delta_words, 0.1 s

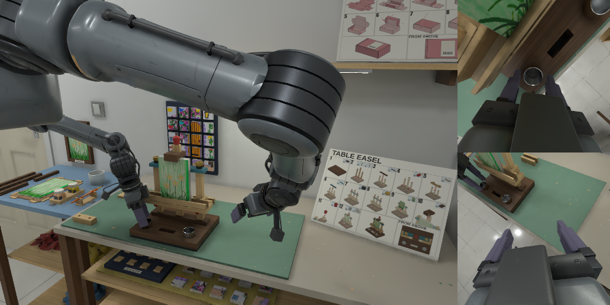R 66 401 754, -28 68 68, 92 0 39, 94. L -296 535 967, 25 97 5, 18 1 -98, 53. Base. Camera 605, 0 29 96, 100 0 0

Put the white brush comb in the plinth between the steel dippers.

R left 1 away 1 L left 13 up 30 near 8 tipaway 0 B500500500
